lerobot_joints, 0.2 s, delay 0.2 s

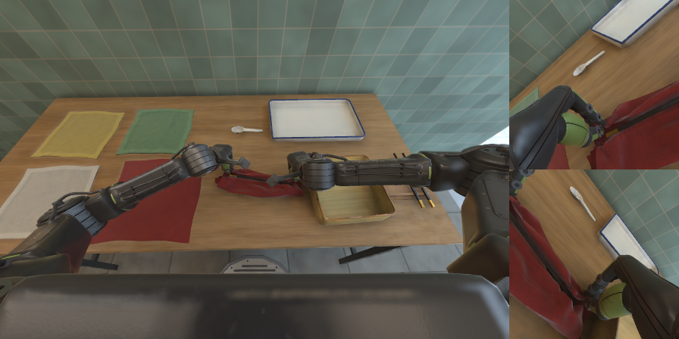R joints 69 44 -101 125 23 -78 82, 418 -136 40, 5 -12 -99, 99 16 3, 0, tips 13 34 125, 23 46 124, 8 48 125, -10 43 56, -22 42 51. L joints 39 35 -61 117 20 -79 61, 450 90 38, 1 -6 -100, -99 12 -2, 0, tips 15 -37 125, 24 -48 125, 7 -49 126, -10 -43 56, -22 -42 51. Torso joints 451. Base. Head 0 57. Camera 93 0 586, 54 0 -84, 0 -100 0
{"right_j1.pos": 69.3, "right_j2.pos": 44.1, "right_j3.pos": -101.0, "right_j4.pos": 125.1, "right_j5.pos": 22.5, "right_j6.pos": -78.3, "right_j7.pos": 81.9, "right_grip.pos": 0, "right_thumb_x.pos": 13.4, "right_thumb_y.pos": 33.9, "right_thumb_z.pos": 125.0, "right_index_x.pos": 22.5, "right_index_y.pos": 45.8, "right_index_z.pos": 124.1, "right_middle_x.pos": 7.8, "right_middle_y.pos": 47.5, "right_middle_z.pos": 125.4, "right_ring_x.pos": -9.9, "right_ring_y.pos": 42.7, "right_ring_z.pos": 55.7, "right_little_x.pos": -21.9, "right_little_y.pos": 41.6, "right_little_z.pos": 50.8, "left_j1.pos": 38.6, "left_j2.pos": 35.5, "left_j3.pos": -61.5, "left_j4.pos": 116.9, "left_j5.pos": 19.9, "left_j6.pos": -79.2, "left_j7.pos": 60.8, "left_grip.pos": 0, "left_thumb_x.pos": 14.8, "left_thumb_y.pos": -37.5, "left_thumb_z.pos": 125.1, "left_index_x.pos": 24.3, "left_index_y.pos": -47.8, "left_index_z.pos": 124.9, "left_middle_x.pos": 7.1, "left_middle_y.pos": -48.8, "left_middle_z.pos": 125.5, "left_ring_x.pos": -9.7, "left_ring_y.pos": -42.9, "left_ring_z.pos": 55.8, "left_little_x.pos": -21.8, "left_little_y.pos": -41.5, "left_little_z.pos": 51.0, "t1.pos": 450.8, "forward.pos": 0.0, "left.pos": 0.0, "turn_left.pos": 0.0, "pan.pos": -0.1, "tilt.pos": 57.2}

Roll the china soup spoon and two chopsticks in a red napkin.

{"right_j1.pos": 71.2, "right_j2.pos": 44.8, "right_j3.pos": -98.0, "right_j4.pos": 126.3, "right_j5.pos": 27.6, "right_j6.pos": -79.3, "right_j7.pos": 81.8, "right_grip.pos": 0, "right_thumb_x.pos": 16.8, "right_thumb_y.pos": 55.7, "right_thumb_z.pos": 117.3, "right_index_x.pos": 20.4, "right_index_y.pos": 39.0, "right_index_z.pos": 121.0, "right_middle_x.pos": 4.8, "right_middle_y.pos": 38.2, "right_middle_z.pos": 120.0, "right_ring_x.pos": -10.2, "right_ring_y.pos": 42.6, "right_ring_z.pos": 55.7, "right_little_x.pos": -21.5, "right_little_y.pos": 41.7, "right_little_z.pos": 50.8, "left_j1.pos": 39.6, "left_j2.pos": 36.3, "left_j3.pos": -59.5, "left_j4.pos": 120.1, "left_j5.pos": 22.6, "left_j6.pos": -83.0, "left_j7.pos": 61.8, "left_grip.pos": 0, "left_thumb_x.pos": 16.9, "left_thumb_y.pos": -58.2, "left_thumb_z.pos": 117.3, "left_index_x.pos": 20.6, "left_index_y.pos": -39.3, "left_index_z.pos": 121.1, "left_middle_x.pos": 5.4, "left_middle_y.pos": -40.0, "left_middle_z.pos": 120.7, "left_ring_x.pos": -9.8, "left_ring_y.pos": -43.2, "left_ring_z.pos": 55.6, "left_little_x.pos": -21.4, "left_little_y.pos": -41.5, "left_little_z.pos": 51.0, "t1.pos": 450.8, "forward.pos": 0.0, "left.pos": -0.1, "turn_left.pos": 0.0, "pan.pos": -0.1, "tilt.pos": 57.2}
